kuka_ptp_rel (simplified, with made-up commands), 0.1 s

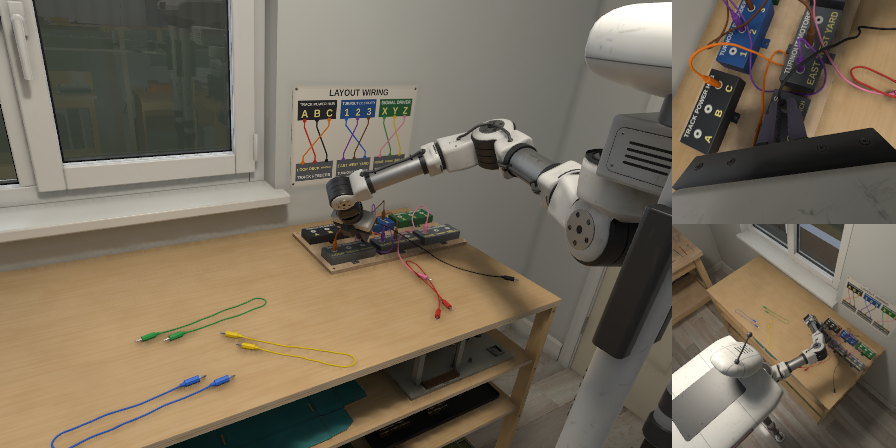R joints 23 98 -117 86 66 -86 127, 857 19 72, 33 -56 -76, -86 -51 0, 11. Torso joints 681. Base. Camera -75 671 616, 78 -47 -41, -49 -87 7

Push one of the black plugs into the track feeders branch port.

PTP_REL {A1 -0.04, A2 -0.14, A3 -0.04, A4 -0.12, A5 -0.09, A6 0.05, A7 0.00}
GRIP(0.0)
